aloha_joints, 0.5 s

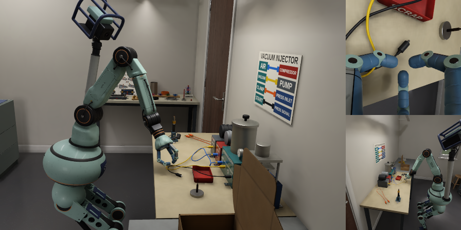R joints 17 17 133 50 -24 40, 410 -229 854, 43 -50 -75, -40 -85 33, 20, tips 0 -18 132, 15 9 132, -16 9 133. Torso joints 196. Base. Camera 280 -1503 1439, 9 96 -25, 100 -8 4
[0.303, 0.297, 2.325, 0.869, -0.417, 0.690, 0.14, 0.000, -0.018, 0.132, 0.015, 0.009, 0.132, -0.016, 0.009, 0.133, 0.196, 0.000, 0.000, 0.000]

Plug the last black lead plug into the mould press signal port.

[0.303, 0.326, 2.327, 0.823, -0.441, 0.750, 0.14, 0.000, -0.018, 0.132, 0.016, 0.009, 0.132, -0.016, 0.009, 0.133, 0.196, 0.000, 0.000, 0.000]
